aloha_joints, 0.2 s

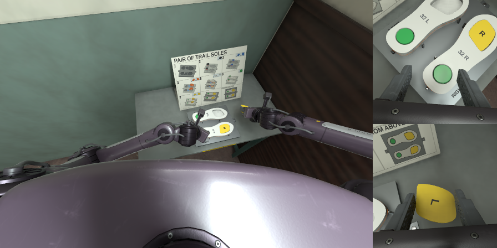R joints 65 78 -104 114 -7 -36 -83, 521 -326 951, 72 -1 -70, -1 -100 0, 55. L joints 22 27 -65 119 -28 -71 -112, 384 -64 957, 50 -32 -81, -54 -84 0, 64. Torso joints 842. Base. Camera 117 0 1532, 45 2 -89, 4 -100 0
[0.378, 0.464, -1.127, 2.068, -0.481, -1.231, -1.959, 0.58, 1.129, 1.358, -1.809, 1.984, -0.114, -0.624, -1.449, 0.50, 0.842, 0.000, 0.000, 0.000]

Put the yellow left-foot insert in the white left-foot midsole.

[0.285, 0.575, -0.974, 2.153, -0.672, -1.095, -1.978, 0.58, 1.183, 1.316, -1.879, 2.001, -0.086, -0.515, -1.581, 0.47, 0.841, 0.000, 0.000, 0.000]
